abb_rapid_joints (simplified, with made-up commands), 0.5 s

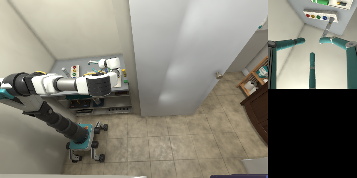R joints 56 110 -93 113 -6 51 -27, 390 -357 303, 44 80 -40, -87 49 2, 44, tips 0 -28 199, 25 14 199, -25 14 200. Torso joints 478. Base. Camera -407 -776 998, 59 6 -81, -2 -100 -9
MoveAbsJ [56.4,109.8,-92.8,112.7,-6.0,50.6,-26.8], v10, fine, tool0;
g_MoveTo 44.2;
Set_thumb [0.0,-28.4,199.5];
Set_index [24.8,14.1,199.2];
Set_middle [-24.7,14.2,199.6];
Set_torso [478.1];
Set_base [0.0,0.0,0.0];

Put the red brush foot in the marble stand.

MoveAbsJ [60.7,99.9,-100.2,122.3,18.0,11.0,-16.9], v300, fine, tool0;
g_MoveTo 43.9;
Set_thumb [0.0,-28.4,199.9];
Set_index [24.9,14.1,199.1];
Set_middle [-24.8,13.8,200.0];
Set_base [0.1,0.0,0.0];
